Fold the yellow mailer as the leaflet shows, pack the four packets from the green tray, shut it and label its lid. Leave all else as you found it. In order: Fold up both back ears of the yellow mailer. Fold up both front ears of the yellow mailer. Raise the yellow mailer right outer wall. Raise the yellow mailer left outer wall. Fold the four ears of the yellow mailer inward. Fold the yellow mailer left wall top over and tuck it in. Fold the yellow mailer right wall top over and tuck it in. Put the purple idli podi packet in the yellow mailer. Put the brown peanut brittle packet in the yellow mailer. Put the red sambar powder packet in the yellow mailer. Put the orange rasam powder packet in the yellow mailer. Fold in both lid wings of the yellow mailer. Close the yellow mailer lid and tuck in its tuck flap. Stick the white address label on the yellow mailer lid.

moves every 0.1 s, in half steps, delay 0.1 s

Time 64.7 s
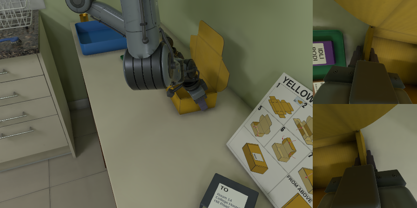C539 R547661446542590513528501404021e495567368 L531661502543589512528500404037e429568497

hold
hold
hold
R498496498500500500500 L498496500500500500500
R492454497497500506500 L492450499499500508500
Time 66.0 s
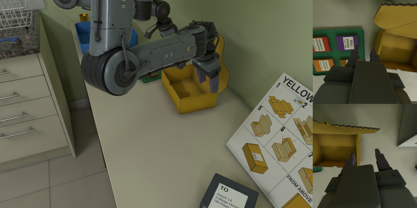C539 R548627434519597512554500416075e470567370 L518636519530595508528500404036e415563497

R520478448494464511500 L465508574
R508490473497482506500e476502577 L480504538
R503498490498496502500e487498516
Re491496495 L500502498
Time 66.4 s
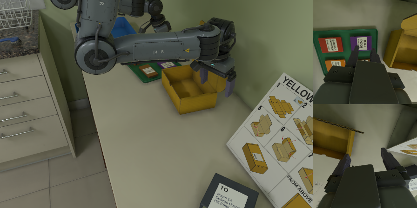C539 R551625427511599512567501426094e462568390 L513637529530595508528500404036e415562492

hold
Re493498493
hold
hold
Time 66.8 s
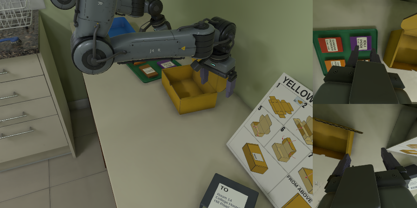C539 R551625427511599512566501425094e460567389 L513637529530595509528500404036e415562492

hold
hold
hold
R509490481497486504500e506502515 L497504510501512504540
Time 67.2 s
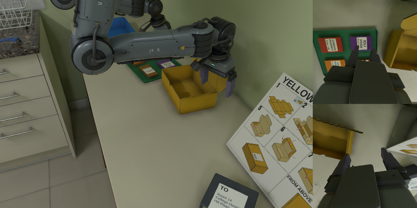C539 R551625427512599512567501425094e460567389 L513637529530595509528500404036e415562492

R526474447494462511500e524506540 L490510529503534508540
R528466433493450517500 L488512537506552513540e527512510
R526470445496458514500 L496512524506562515540e529516522
R516482462495474507500 L499512510506566515540
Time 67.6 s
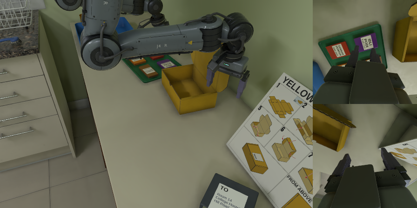C539 R556619416500599510585505447094e467569397 L511639534523597502492504400036e419565495

R507492483497488504500 L499512510506566515540
L499512508506564515540
L501510506506564515529
L501510506506566517500
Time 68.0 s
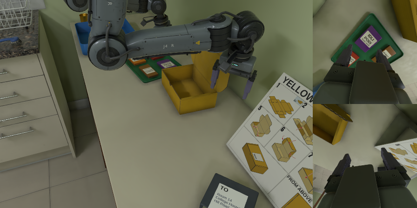C539 R557618414498600509587506452094e469569397 L511642536512599498445505417087e425568504

L503510507506566515500
L503508507506556513500
L499508506504540511500
L499506504501526506500
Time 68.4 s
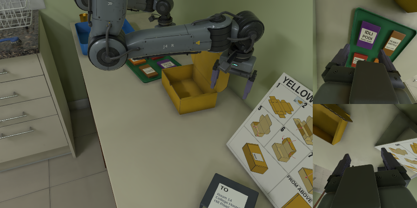C539 R557618414498600509587506452094e469569397 L511644537501600500415501447088e431569513

L502502500500512502500
hold
hold
L498500500500500500500
hold
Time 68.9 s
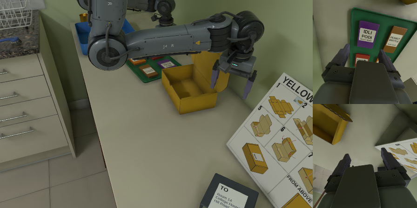C539 R557618414498600509587506452094e469569397 L512644537500600500412500452088e432569514

L500500500
L500516500500500500496
L496546499
L494566501
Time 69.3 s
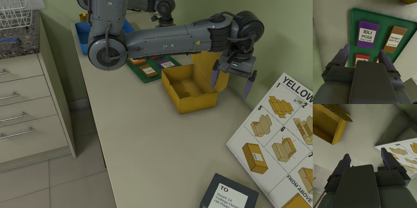C539 R557618413498600509587506452094e469569397 L511647537500600500412500452088e431569518

L493572503
L498562502
L500542500
L500522500
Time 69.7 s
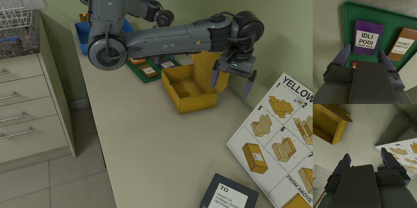C539 R557618414498600509587506452094e469569397 L510661538500600500412500452084e432568526

L500508500
hold
hold
L500498500500498500481
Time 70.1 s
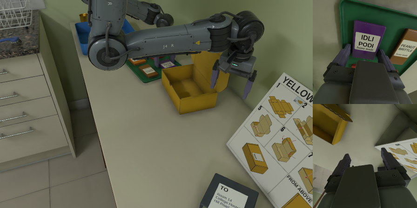C539 R557618414498600509587506452094e469569397 L510663538500600500412500452084e433568527

hold
L500500498
hold
hold
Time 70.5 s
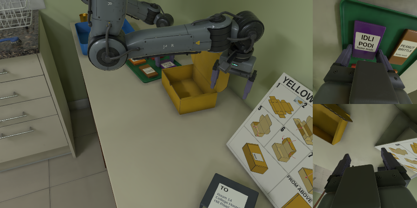C539 R557618414498600509587506452094e469569397 L510663538500600500413500451070e433568527

hold
L500482500
L500450500500500500495
L500428500
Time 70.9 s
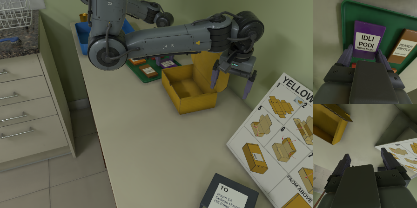C539 R557618414498600509587506452094e469569397 L510658538500600500413500452069e431568525

L500420500
L500438500
L500472500
hold
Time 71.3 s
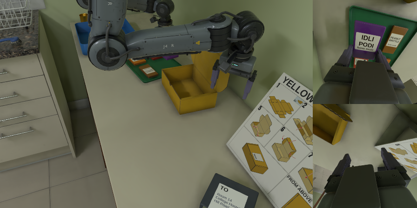C539 R557618413498600509587506452094e469569397 L510645537500600500413500451069e430569516

L500500502
hold
L502484486500494500500
L510456459500482500500
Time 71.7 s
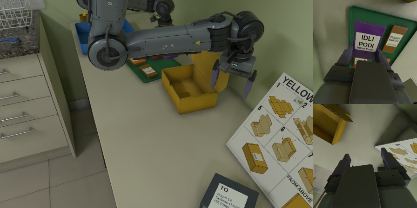C539 R557618414498600509587506452094e469569397 L510644537500600500413500450069e431569514

L517454426500466500500
L523476400500452500500
L525496388500444500500
L527500385500442500500
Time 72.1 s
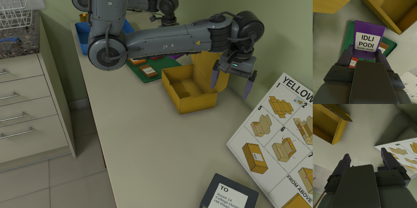C539 R557618414498600509587506452094e469569397 L515638517500600500435500424069e429569510

L528500381498442500500
L526500380498444500500
L526500380500444500500
L526500380500442500500
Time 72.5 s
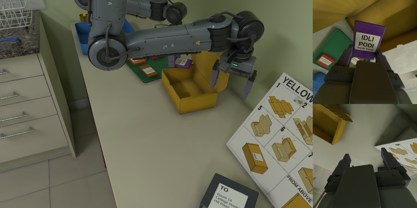C539 R557618414498600509587506452094e469569397 L521638490500600501474501404069e435570515

L527500383498442500500
L526500380498442500500
L524516392498450500500
L519544416500460498500
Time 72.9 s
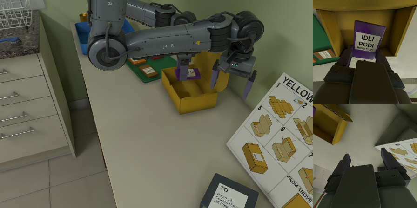C539 R557618413498600509587506452094e469569397 L527640465499600500516500401069e449571510

L512576447500474498500
L505602479498488500500
L501596496
L498566502
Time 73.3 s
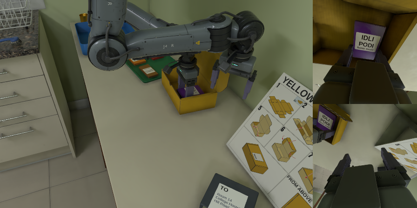C539 R557618414498600509587506452094e469569397 L528659458499600500528500404069e456571502

L500534502
L500514500
hold
hold
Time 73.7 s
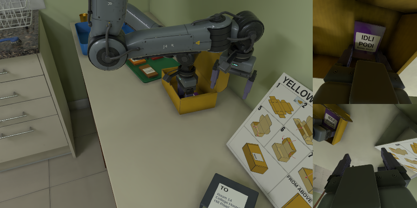C539 R557618414498600509587506452094e469569397 L528663458500600500528500404069e458570501

L498500500500500500510
hold
hold
hold
hold
